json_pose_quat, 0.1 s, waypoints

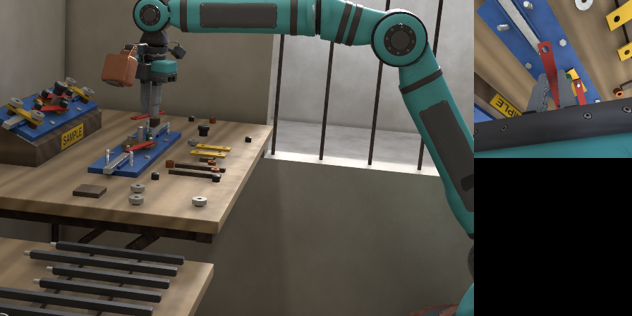R 904 131 89, 0 0 -100, -97 24 0, 15. Camera 250 1839 447, 24 -94 -24, -96 -26 7
{"arm": {"position": [0.904, 0.131, 0.089], "rotation": [0.001, 0.615, -0.788, 0.001], "gripper": 0.015}}

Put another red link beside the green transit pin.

{"arm": {"position": [0.918, 0.141, 0.069], "rotation": [0.001, 0.649, -0.761, 0.001], "gripper": 0.000}}
